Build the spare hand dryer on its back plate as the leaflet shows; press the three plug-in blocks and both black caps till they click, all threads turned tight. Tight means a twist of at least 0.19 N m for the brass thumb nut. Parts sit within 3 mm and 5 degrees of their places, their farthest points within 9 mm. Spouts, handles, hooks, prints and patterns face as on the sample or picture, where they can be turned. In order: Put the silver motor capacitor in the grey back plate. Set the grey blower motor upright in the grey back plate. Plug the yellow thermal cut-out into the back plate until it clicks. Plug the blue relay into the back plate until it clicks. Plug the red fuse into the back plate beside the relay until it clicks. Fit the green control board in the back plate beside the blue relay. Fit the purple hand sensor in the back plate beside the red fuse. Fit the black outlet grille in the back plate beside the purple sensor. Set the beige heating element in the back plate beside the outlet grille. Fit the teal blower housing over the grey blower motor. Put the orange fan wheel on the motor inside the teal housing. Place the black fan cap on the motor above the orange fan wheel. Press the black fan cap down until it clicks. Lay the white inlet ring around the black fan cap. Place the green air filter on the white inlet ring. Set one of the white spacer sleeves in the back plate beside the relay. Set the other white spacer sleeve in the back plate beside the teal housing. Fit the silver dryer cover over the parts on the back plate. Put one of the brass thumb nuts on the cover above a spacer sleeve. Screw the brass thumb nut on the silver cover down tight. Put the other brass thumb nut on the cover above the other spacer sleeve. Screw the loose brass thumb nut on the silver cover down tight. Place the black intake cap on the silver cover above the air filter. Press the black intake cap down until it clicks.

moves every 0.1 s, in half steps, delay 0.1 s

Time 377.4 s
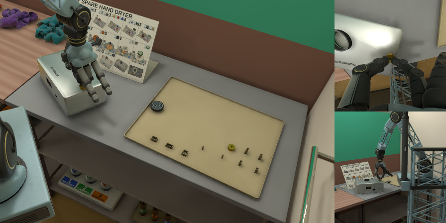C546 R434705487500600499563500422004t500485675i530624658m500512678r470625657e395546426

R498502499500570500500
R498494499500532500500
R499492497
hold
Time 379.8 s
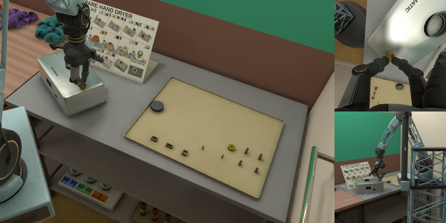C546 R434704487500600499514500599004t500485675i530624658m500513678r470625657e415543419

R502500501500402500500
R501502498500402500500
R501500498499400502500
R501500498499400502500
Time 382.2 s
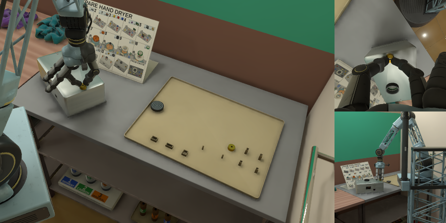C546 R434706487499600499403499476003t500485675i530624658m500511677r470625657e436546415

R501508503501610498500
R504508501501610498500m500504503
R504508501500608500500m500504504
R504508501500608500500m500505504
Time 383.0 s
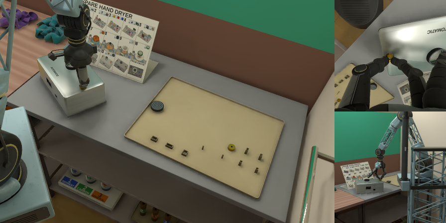C546 R434705487500600500470500596002t500485675i530624658m500511678r470625657e422544418

R501510498498608499500
R501510498498610499500
R501508498498610499500m500508504
R501508498498610499500
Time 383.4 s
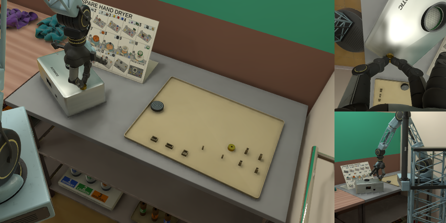C546 R434705488500600500544500590002t500485675i530624658m500511677r470625657e414544421

R499508497500608500500
R501510498500608500500m500509504
R501510498500610500500
R498510499497610501500
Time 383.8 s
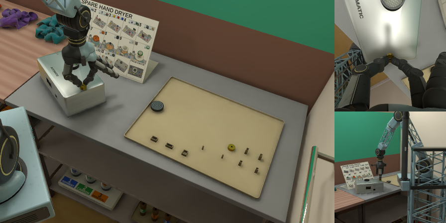C546 R435705487500600500594500535003t500485675i530624658m500511678r470625657e407544422

R498510499499608502500e456510522
R498510499500608500500m500509504
R498510499500610500500
R499508497499600502500
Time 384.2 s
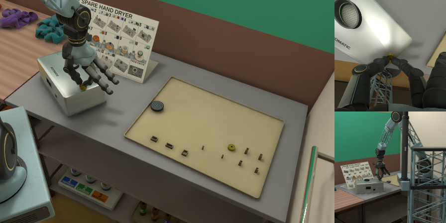C546 R434705488500600500592500461004t500485675i530624658m500513678r470625657e398546425

R499500496499564502500
R498494495
R499492497
Rm500503501
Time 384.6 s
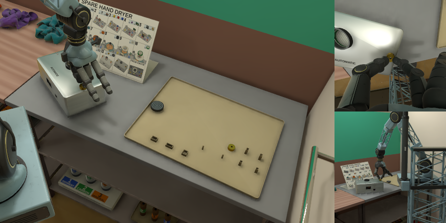C546 R434704487500600500572500430010t500485675i530624658m500518681r470625657e393547426

Rm500495498
Rm500493497
R500500500500492500500t500498500m500496497
R500500500500458500500t500495500m500502498
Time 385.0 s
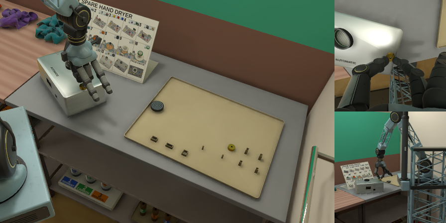C546 R434704487500600500572500431006t500485675i530624658m500515679r470625657e393546425

R500500500500424500500t500491500m500507499
R502500501500406500500t500489500m500510500
R501500498500402500500t500489500m500510500
R500500500500402500500
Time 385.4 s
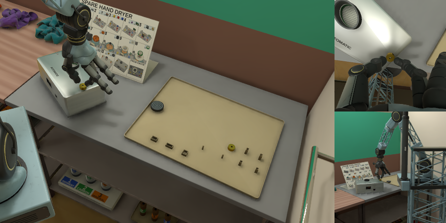C546 R434704487500600499597500477022t500477675i530624658m500521678r470625657e398545424

R500498500500402500500m500504500
R500498500500402500500
R501500498500402500500
R501502498499404502500e529498491
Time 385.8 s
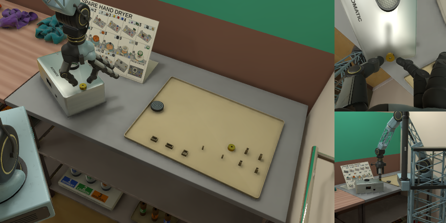C546 R434704487500600499589500545033t500471676i530624658m500527678r470625657e405544422

R501500498499404502500
R500500500500404500500
R500502500500412500500
R500516500500444500500
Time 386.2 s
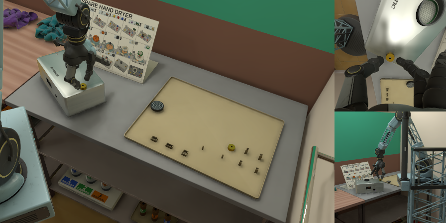C546 R434704487500600499540500592033t500471676i530624658m500527678r470625657e411544420

R500526500
hold
R501506498
R501500498
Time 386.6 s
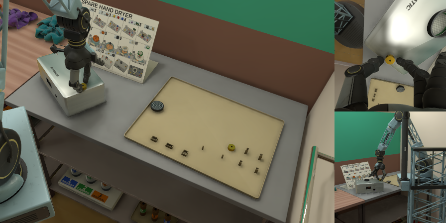C546 R434708487500600499525501597033t500471676i530624658m500527678r470625657e414545422

hold
hold
hold
R500498500t500503500m500496500
R501500503t500504500m500495500
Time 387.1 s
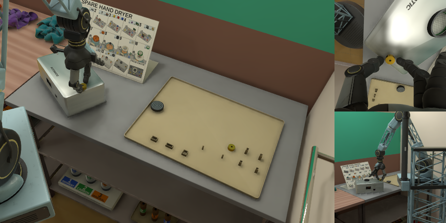C546 R434708487500600499525501597033t500471676i530624658m500527678r470625657e414545422

hold
R500500500500504500500t500504500m500495500
R500498500500528500500t500504500m500495500
R500498500500556500500t500499500m500495500
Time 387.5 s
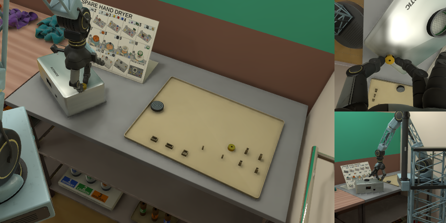C546 R434708487500600499526501597025t500474676i530624658m500522678r470625657e414545423

R499500502500572500500t500504499i500500499m500492497r500499501
R500500500500574500500t500515494i500497502m500476489r500496504
R501500498500574500500t500526489i500494505m500463480r500492507
R501500498500568500500t500527488i500493506m500463479r500491508e471502509
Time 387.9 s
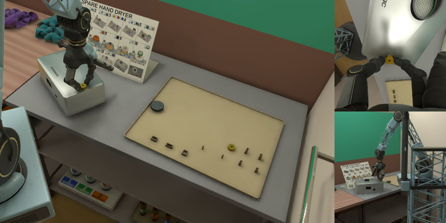C546 R434708488500600499565501576021t500475676i530620661m500519678r470624658e410545424

R499500497500544500500t500520492i500494505m500470485r500492507
R499502497500518500500t500516494m500475489r500492506
Rt500512496i500498501m500480492r500495503
Rt500508497i500502498m500485494r500499500
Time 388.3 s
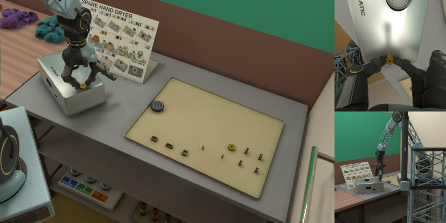C546 R434708488500600499586501551018t500477675i530611668m500519677r470613666e406546425

R500502500500502500500t500505499i500505496m500491497r500505496
R501502498500518500500t500502499i500509493m500494498r500509493
R501500498500532500500i500510492r500511492
R498502499500526500500
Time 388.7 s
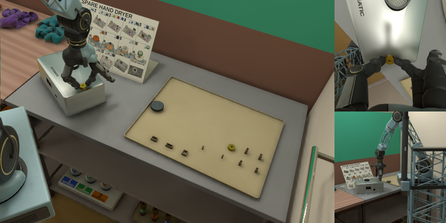C546 R434708488500600499588501547021t500476675i530609670m500520678r470609670e406546425

R499502497i500509493r500508493
hold
Rt500504499m500491497
Rt500503499i500504497m500493497r500504497
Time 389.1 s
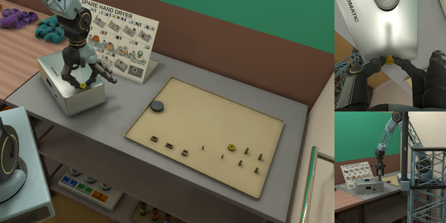C546 R434708488500600500593500537021t500476675i530614666m500520678r470615665e405546425

R499496496t500501500i500499500m500498499r500503498
R499490496t500499500i500498502m500501500r500502499
R499484496
R501480498t500498500m500501500
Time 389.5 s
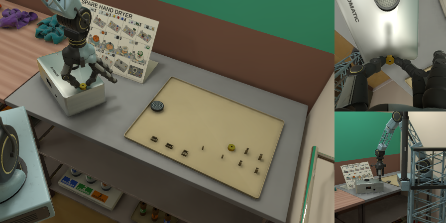C546 R434707488500600500593501537022t500476675i530615665m500521678r470616664e405545424

R500478500t500496500i500502498m500504500r500503497
R502480501t500495500i500506495m500506500r500507494
R500488500t500496501i500508493r500505496
R500496500i500508494
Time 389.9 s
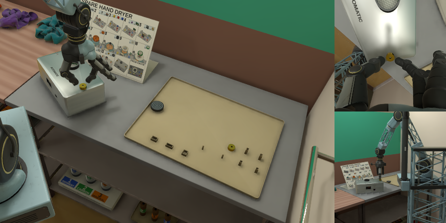C546 R434703488500600500593500537028t500473675i530616664m500524678r470614666e404544421

Rr500505496
Ri500503497r500505496
R500500500500494500500r500505496
R500500500500466500500i500501499r500505495
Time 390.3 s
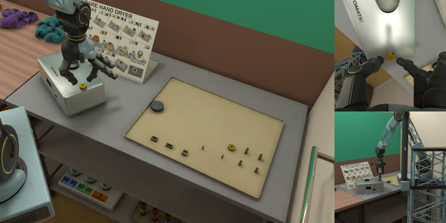C546 R434702488500600499593501537033t500471676i530623658m500527678r470619662e404544421

R500500500500434500500r500505496
R503498499500416500500r500504496
R501498498500412500500
R500500500500412500500r500505496
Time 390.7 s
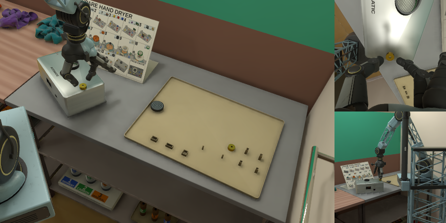C546 R434702488500600499572501569033t500471676i530625657m500527678r470621660e408543420

R500502500500418500500
R500510500500446500500
R501520498r500501499
R501526498
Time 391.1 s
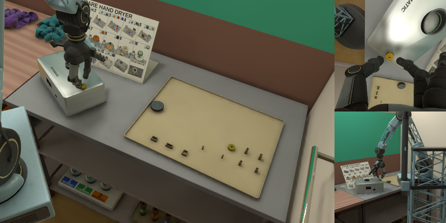C546 R434703488500600499526501597033t500471676i530624657m500527678r470625657e413543419

R501526498
R499516497
hold
R500500500502500501500
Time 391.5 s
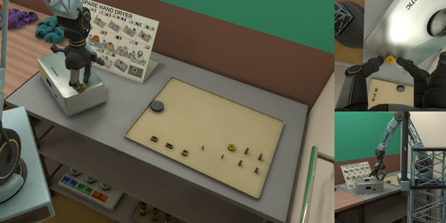C546 R434708487500600499525501597033t500471676i530624657m500527678r470625657e414545423

hold
hold
R500498500t500502500m500499500
Rt500505500m500496500
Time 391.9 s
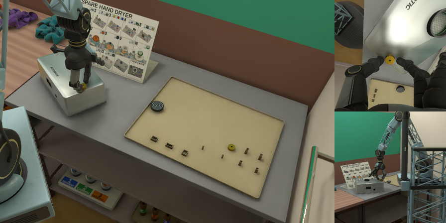C546 R434708487500600500525500597033t500471676i530624657m500527678r470625657e414545422

hold
R500500500500504500500t500505500m500496500
R500500500500530500500t500501500m500496500e483502506
R500500500500556500500t500499500m500496500
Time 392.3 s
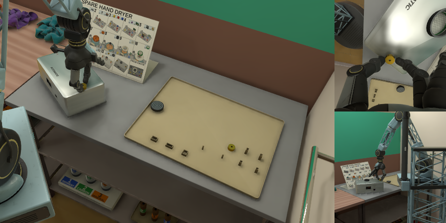C546 R434708487500600500526500597026t500474676i530624657m500523678r470625657e414545422

R499500502500570500500t500501500m500500501
R500500500500568500500t500512496i500497503m500485494r500496503
R503500499500544500500t500523491i500493506m500470485r500493506
R500500500500518500500t500530486m500459477r500493506
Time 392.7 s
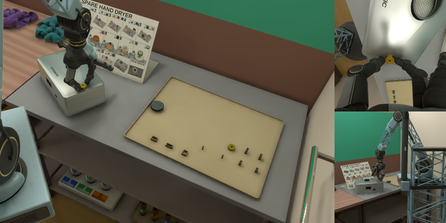C546 R434708487500600500564500577022t500475676i530624657m500521678r470624657e409545424

Rt500528487i500492506r500492506
Rt500526488i500492506m500463480r500492506
R500500500500504500500t500523490i500492506m500468484r500492506
R500500500500526500500t500519493i500492505m500473488r500492505
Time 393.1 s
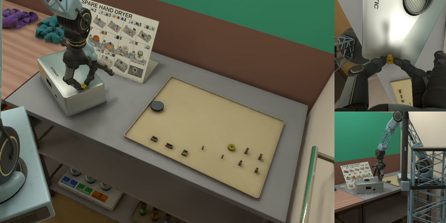C546 R434708487500600500570500571017t500478675i530615665m500518676r470615665e408545424

R500500500500552500500t500515494i500493504m500478491r500492505
R500500500500566500500t500512496i500496502m500484494r500496503
R500500500500566500500t500508497m500489496r500499500
R500500500500542500500t500504499i500503498m500494498r500503498
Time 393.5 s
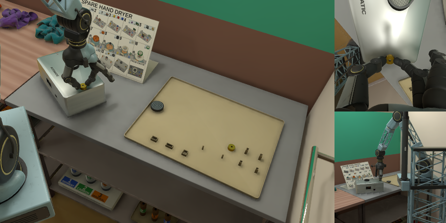C546 R434708487500600500588501548018t500478675i530606670m500519677r470606671e406546425

R500502500500518500500t500504499i500506496m500495499r500506496
Ri500508495r500508495
Ri500507495r500507495
R500500500500504500500i500505497m500494498
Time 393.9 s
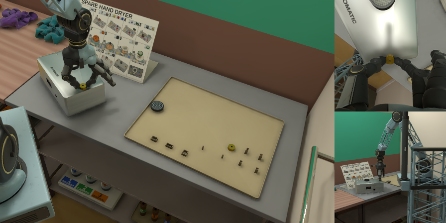C546 R434708487500600500595500531020t500477676i530611667m500520678r470611667e404546425

R500502500500518500500i500503498r500503498
R500502500500532500500
R500502500500526500500
hold
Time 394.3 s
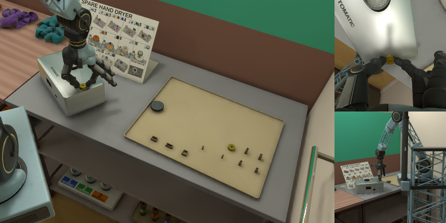C546 R434708488500600500598500520021t500477676i530616664m500521678r470616664e403546425

hold
R501496496t500503499m500495499
R501490496t500501500m500498500
R501484496t500499500m500501500
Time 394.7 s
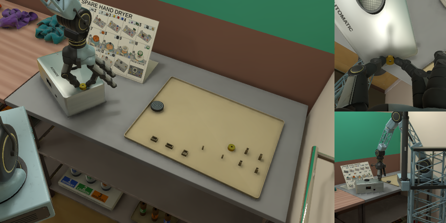C546 R434707488500600500599500516020t500477676i530616664m500520678r470616664e402546425

R501480496
R500480500t500497500i500502498m500504500r500502498
R500480500t500494500i500505496m500506500r500505496
Ri500507495r500506495
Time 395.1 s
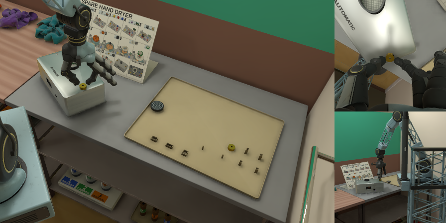C546 R435704488500600500599500515022t500476676i530616664m500521678r470617664e402544423

Ri500506495m500504500r500506495
R500500500i500503497
Ri500502498
R501496498t500498500i500505496m500502500
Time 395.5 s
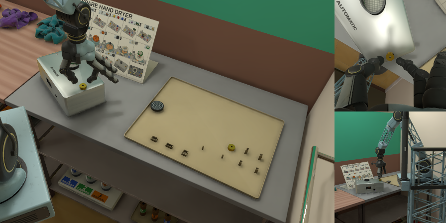C546 R434702488500600500599500515032t500471676i530621660m500527678r470623658e402544421

R508486496r500501499
R519474494500496500500i500503497
R550480484500486500500e516494487
R580494474500476500500
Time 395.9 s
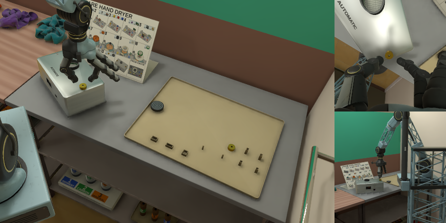C546 R436700487500600500599500516036t500470676i530625657m500528678r470624657e402543419

R602508467500472500500
R609512465500470500500
R609516463500470500500
R607516465500468500500
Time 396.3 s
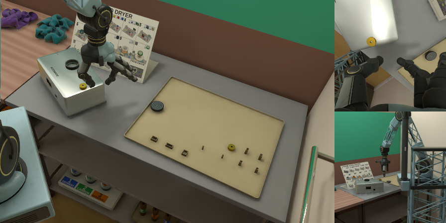C546 R455700481499600500594501535036t500469676i530625657m500528678r470624657e411543419

R607518463501468498500
R607516463501470498500
R607516465501470498500
R607516465498470499500
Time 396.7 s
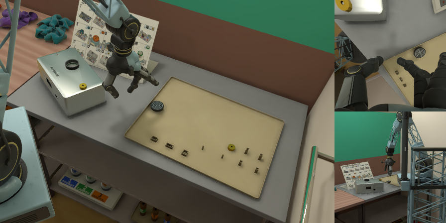C546 R477704474499600500584500555036t500469676i530625657m500528678r470624657e425546421

R609516463498470499500
R607516463501470498500
R607518465501470498500
R607516465501468498500
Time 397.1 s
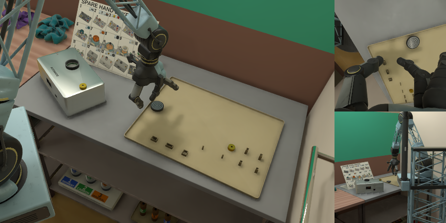C546 R499707467499600500570501572036t500469676i530625657m500528678r470624657e439550421

R609518465500468500500e570528496
R607516463501470498500
R607516465501470498500
R607516465501470498500
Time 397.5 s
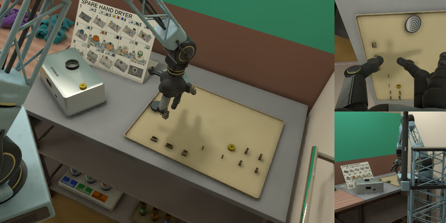C546 R521711460499600500552501585036t500469676i530625657m500528678r470624657e454556420

R607518465500470500500
R607518463500470500500
R607516465501470498500
R607516465501470498500
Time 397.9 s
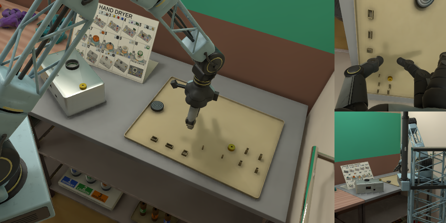C546 R543714453499600499532501595036t500469676i530625657m500528678r470624657e470564416

R604518466501470498500
R602520465501470498500
R600524466501472498500
R592526470501474498500
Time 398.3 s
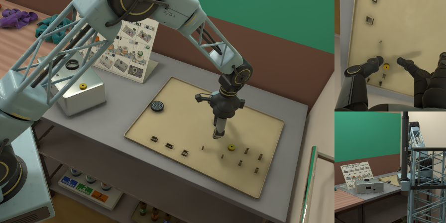C546 R564718446499600499511501599036t500469676i530625657m500528678r470624657e484573411

R568534478501482498500
R541536487501488498500
R517526495e516520504
Re502506505
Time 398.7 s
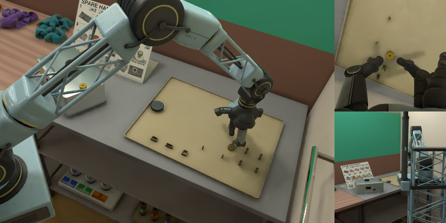C546 R579724441499600500497500600036t500469676i530625657m500528678r470624657e495583407

hold
hold
hold
hold
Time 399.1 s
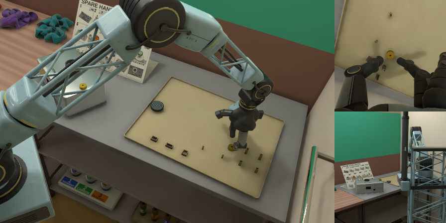C546 R580726441500600500496500600036t500469676i530625657m500528678r470624657e496584408

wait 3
R498518499
R498536499
R498546499
R500538500
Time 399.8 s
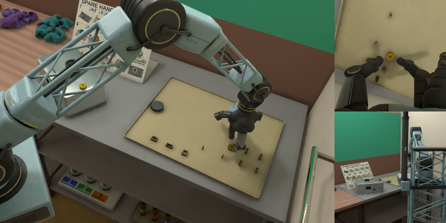C546 R579729441500600500496500600036t500469676i530625657m500528678r470624657e497586408

R500522500
hold
hold
hold
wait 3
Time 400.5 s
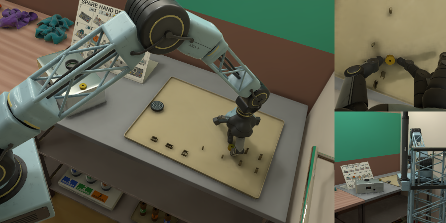C546 R579734441500600500496500600036t500469676i530625657m500529678r470624657e498589409

R501502498
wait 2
Rt500503500m500497500
Rt500504500m500496500
hold
Rt500505500m500495500
Rm500496500
R499502502t500505500m500495500
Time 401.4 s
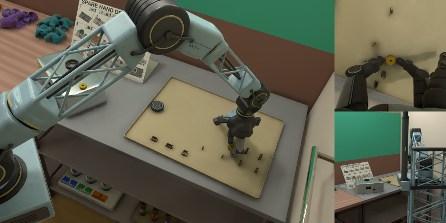C546 R579734441500600499496501600030t500472676i530625657m500525678r470624657e498589409

Rt500505500m500495500
Rt500505500m500495500
Rt500502499m500498499
Rt500505498i500496503m500493497r500497503
Rt500508497i500493506m500489496r500493506
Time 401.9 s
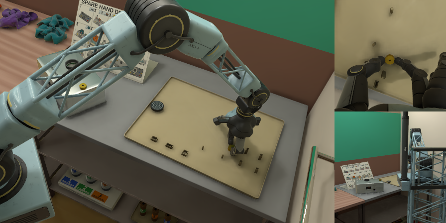C546 R579734441500600499496501600025t500474677i530625657m500522679r470624657e498589409

Rt500509497i500493506m500489496
Ri500492506r500492506
Ri500492506r500492506
Ri500492506r500492506
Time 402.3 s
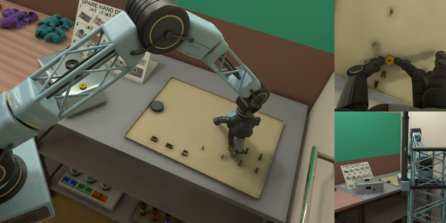C546 R579734441500600499496501600023t500474676i530617663m500520677r470617663e498589409

Ri500492505r500492505
Ri500492505r500492505
R499492502i500492505r500492505
R499474502i500492505r500492505
